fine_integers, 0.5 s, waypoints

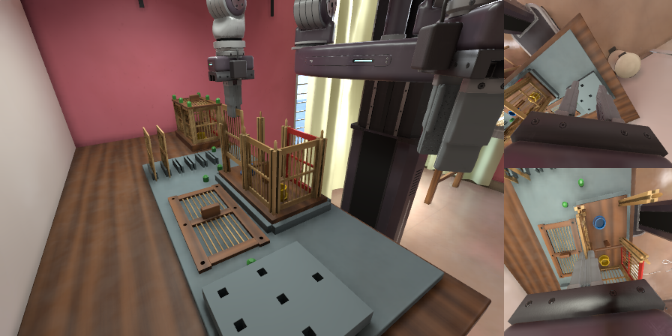R 401 -84 1021, -1 0 -100, -100 0 1, 3. L 366 340 1045, 1 0 -100, 71 71 0, 34. Base. Camera 650 434 1137, -45 -79 -43, -86 51 -3
40144,-8402,102089,22216,-22180,-107,298,36633,34025,104486,11986,28987,39,3447,0,0,0

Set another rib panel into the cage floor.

40145,-8454,96458,22248,-22218,-72,0,36655,34062,104479,11985,28990,39,3448,-6,9,1
